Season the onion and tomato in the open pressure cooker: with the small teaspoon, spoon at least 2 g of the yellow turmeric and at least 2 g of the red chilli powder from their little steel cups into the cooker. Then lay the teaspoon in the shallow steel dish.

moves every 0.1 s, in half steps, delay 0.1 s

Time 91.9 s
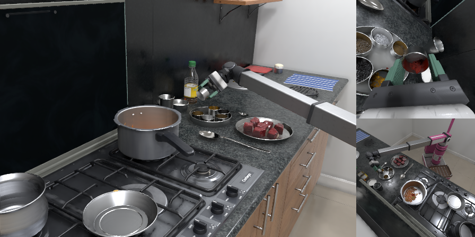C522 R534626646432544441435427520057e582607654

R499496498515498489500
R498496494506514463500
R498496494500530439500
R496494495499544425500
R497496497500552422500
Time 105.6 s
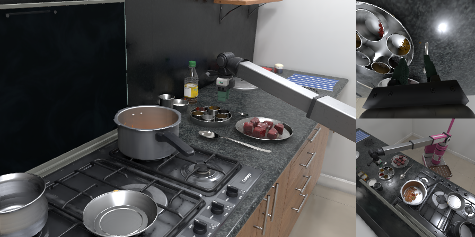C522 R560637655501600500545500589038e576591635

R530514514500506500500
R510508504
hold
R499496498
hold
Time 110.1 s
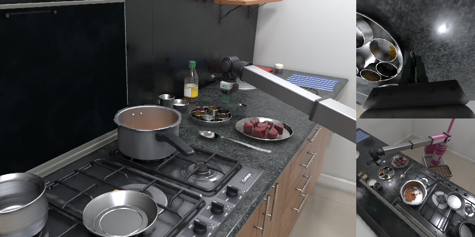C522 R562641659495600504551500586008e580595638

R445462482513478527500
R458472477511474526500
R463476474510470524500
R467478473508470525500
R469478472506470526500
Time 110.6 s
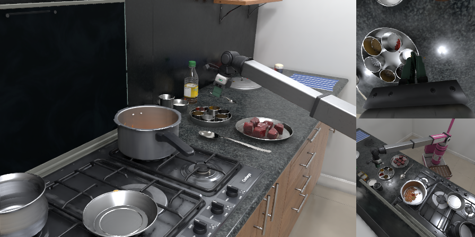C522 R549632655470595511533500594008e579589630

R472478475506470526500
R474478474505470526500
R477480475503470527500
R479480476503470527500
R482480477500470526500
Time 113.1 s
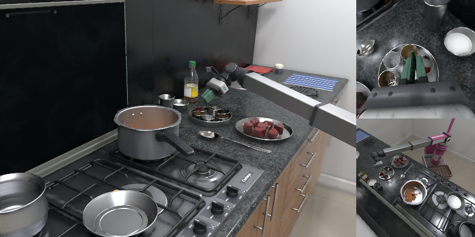C522 R534634641433564462451500587008e583605639

R499506498509500485500
R499506498507500486500
R501506497507500486500
R498506496509500485500
R496506495512500482500
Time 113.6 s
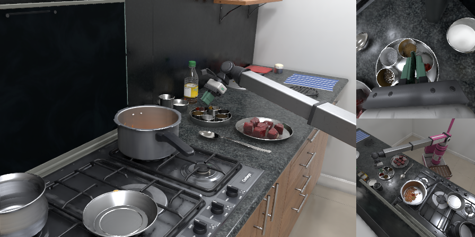C522 R534637641442575467451500587008e579603637

R491508493513500475500
R488508492515500470500
R485504491518500466500
R487500490520500465500
R491496493520500465500
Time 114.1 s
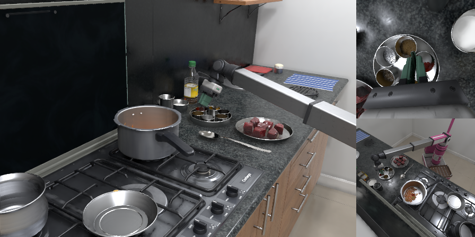C522 R532639640461589478451500587008e568598631

R491496493520500465500
R491494493520500465500
R493492494518500466500
R493490494517500469500
R494488496515500474500
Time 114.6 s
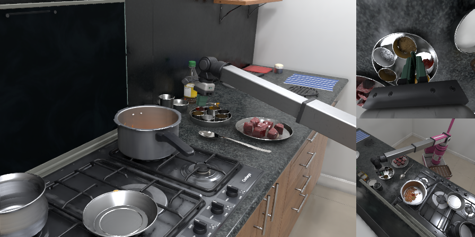C522 R530639638489599494451500587008e553593623

R497490497508500484500
hold
hold
hold
hold
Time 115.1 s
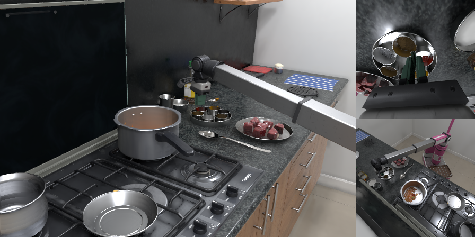C522 R529638638502600501451500587008e546592620

hold
R492490486502500499500
R483482470
R469468448501496497500
R458460431501496497500
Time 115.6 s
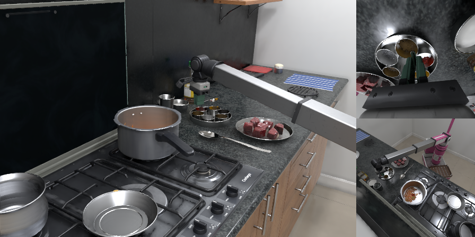C522 R527636635502600501451500587008e545591617

R444450413501494497500
R437446401503494497500
R435440397503494497500
R434440395503494497500
R434444395501492497500
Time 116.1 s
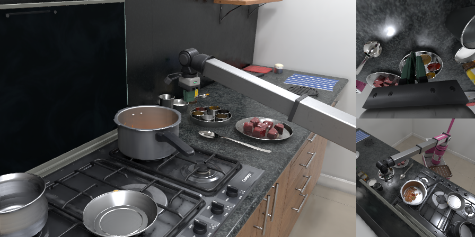C522 R514625614505600503447500585008e531580596

R433450392501492497500
R429456389501492497500
R429462389500494500500
R429470389500494500500
R428476387500492500500
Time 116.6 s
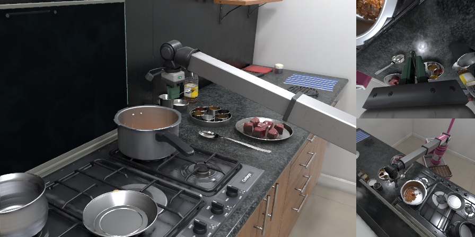C522 R496613587507600505442500581008e514569571

R427484383498492501500
R428490385498492501500
R427494383499494503500
R425494384499494503500
R428494387494492507500
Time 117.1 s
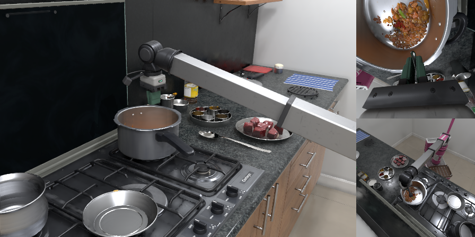C522 R478610558506600505436500577008e498566544

R431492392488492514500
R440488404473494529500
R452482423460496545500
R470478443450496556500
R484478461445496560500
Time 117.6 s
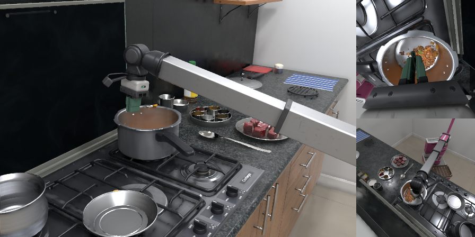C522 R462608533487598488432500573008e491565529

R501480487444498558500
R515484509444500558500
R526492521446500557500
R532496530446500557500
R538488534448500557500
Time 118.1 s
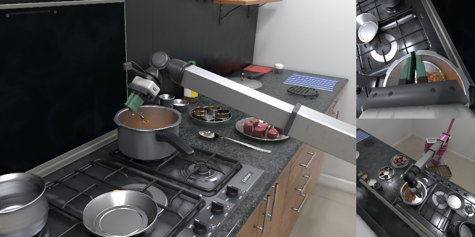C522 R462605529445564447431500572008e511578543

R540478538449500554500
R543460540452500551500
R542450539455500547500
R537452532462500540500
R526466521473500529500
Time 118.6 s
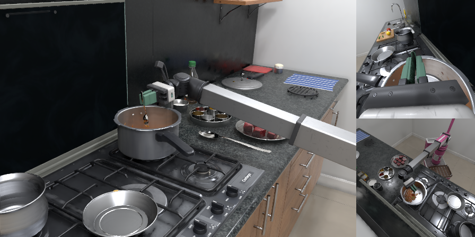C522 R472599539428507431431500572008e528598559

R514482512485500515500
R505492502
hold
hold
hold
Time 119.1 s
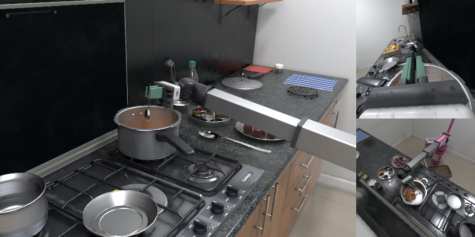C522 R475594543428488431431500572008e532603562

hold
hold
R500496494
hold
hold
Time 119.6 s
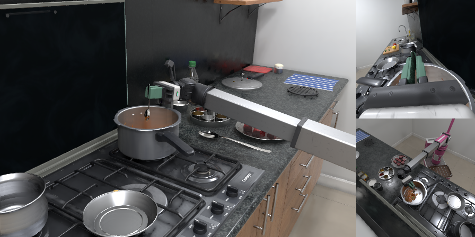C522 R475594543428488431431500572008e532603562

R499498498
hold
R500492500503500497500
R501478502510500492500
R502464506517500484500
R504456509523500477500
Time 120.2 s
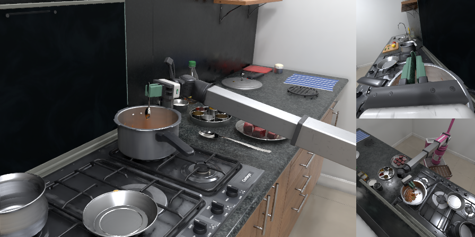C522 R475592543428494431431500572008e532600562

R505452513527500471500
R507456517529500470500
R514464529528498473500
R528482547527496476500
R543496562524494479500
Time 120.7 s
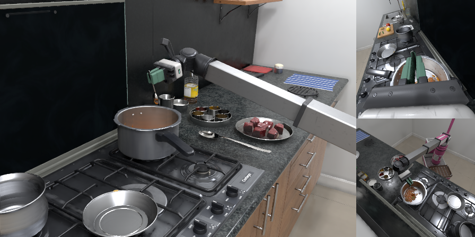C522 R478583549431527433430500572008e532576566

R551506570525494481500
R554512573523494484500
R556516572522492486500
R558520575521492487500
R560524575519492490500
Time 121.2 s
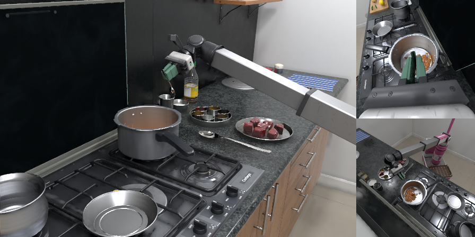C522 R491586568440549437426496567008e539568581

R560530577517494493500
R563536578516494496500
R561542578514494496500
R561544578510494498500
R560546577508494499500
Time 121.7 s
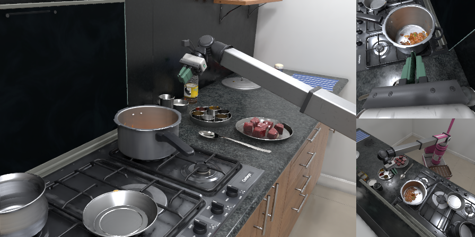C522 R507596588447561441422491562008e550570598

R563548578507494501500
R561548578507494501500
R561548578507494501500
R560546577507494501500
R563548578507494501500
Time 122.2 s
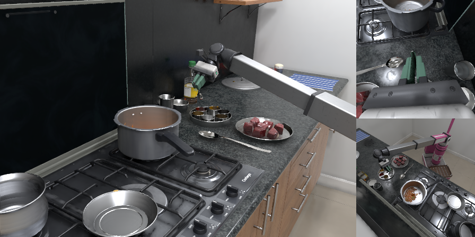C522 R523608609449564442419487557008e563580617

R564548579507494501500
R564546579509494501500
R559548573507494501500
R551552565507496501500
R537554547504496500500
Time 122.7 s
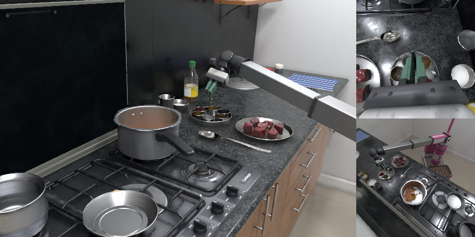C522 R538622629451566443416482552008e577591635

R521552524
R507548506504502500500
R500544500508506503500
R496532502510514504500
R491518504512526502500
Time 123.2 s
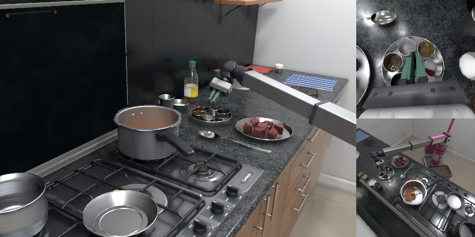C522 R542635634449568447417479552008e582603640

R488506507511534500500
R486502508508538499500
R484500509504540498500
R482498510502540499500
R483496511502540499500
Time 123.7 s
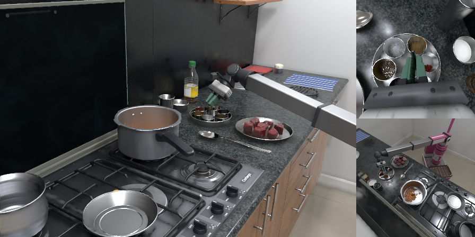C522 R539637636437571469437475573008e585605632

R486496513500538500500
R487496514500540500500
R487496516500540500500
R489496515500540500500
R490496517500538500500
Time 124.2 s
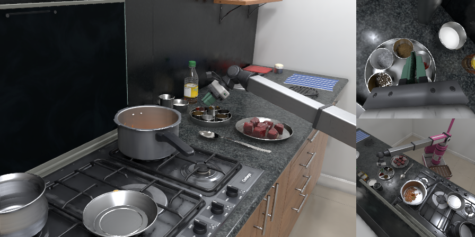C522 R535637640430571493465475590008e585605625

R492496516501540502500
R493496518503540501500
R494498518502540499500
R494498518500538500500
R496496517500540500500
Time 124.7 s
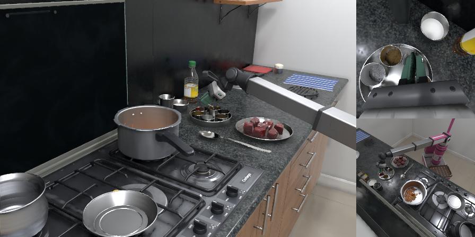C522 R533637646432571518499474597008e583605618

R499496518500540500500
R499496518497534499500
R500498515494524496500
R497500508487508495500
R495502498479490491500
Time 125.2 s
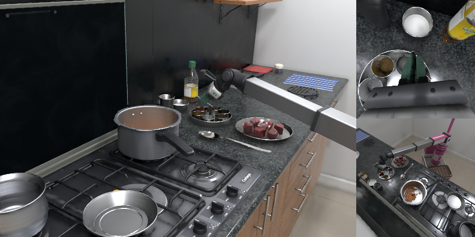C522 R533637650441573534525477594008e579604614

R493502494474478489500
R492502492474474489500
R493502494477476486500
R491504495480482478500
R490502496486490471500
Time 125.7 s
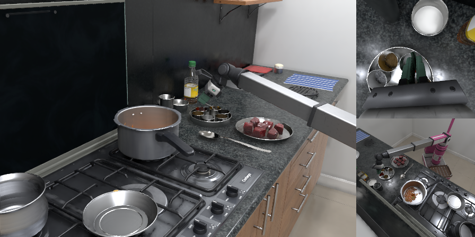C522 R531639649445583507506496600008e575601625

R488500497492496464500
R488496498497500462500
R487496499500500459500
R488494498500500459500
R490492498498500460500
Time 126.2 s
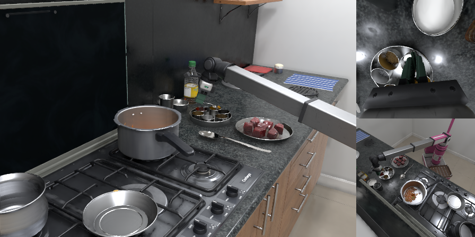C522 R528639649474597501503500600008e560595630

R493490499498500464500
R493490499499500468500
R495490498501500476500
R497492497501500487500
hold
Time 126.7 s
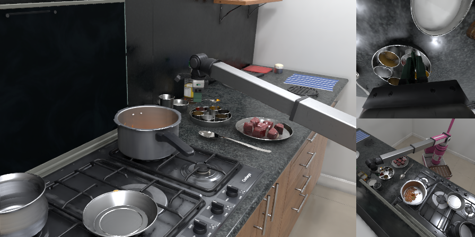C522 R527638649502600500504500600008e544592631

hold
hold
hold
hold
R501496502
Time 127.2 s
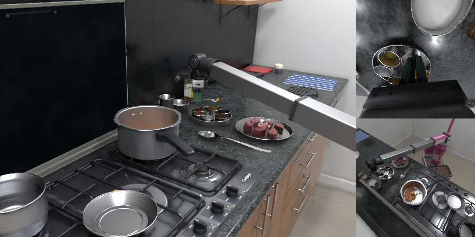C522 R526638649502600500503500600008e543592630

hold
R503496501
hold
hold
R492490486500498500500
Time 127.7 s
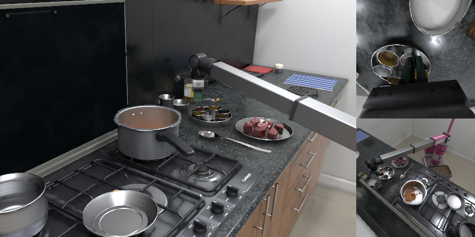C522 R527638650502600500503500600008e544592631

R481482471499494498500
R469470446499490498500
R456462427499488498500
R443450405501484497500
R435444393500480496500
